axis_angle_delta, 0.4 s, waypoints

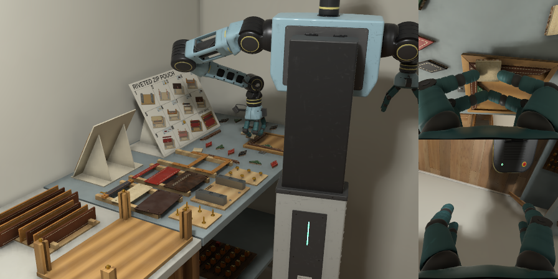R 305 -275 195, 0 0 -100, 0 100 0, 112, tips 19 -66 131, 19 66 131, -19 66 131, -19 -66 131. L 299 254 32, -1 -9 -100, 98 -19 1, 23, tips 19 20 108, 19 -20 109, -19 -6 108, -19 6 108. Base. Camera -1571 -73 739, 90 25 -35, 27 -96 0

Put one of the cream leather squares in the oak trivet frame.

right position: 0.0 0.0 0.0; rotation: 0.99 -0.17 0.00 0.1; thumb: 0.0 0.0 0.0; index: 0.0 0.0 0.0; middle: 0.0 0.0 0.0; ring: 0.0 0.0 0.0
left position: -0.9 -3.3 -1.3; rotation: -0.09 0.02 -1.00 4.5; gripper: 0.8; thumb: 0.0 -0.4 -0.2; index: 0.0 0.7 -0.4; middle: 0.0 0.5 -0.3; ring: 0.0 -0.5 -0.3
base: 0.0 0.0 0.0
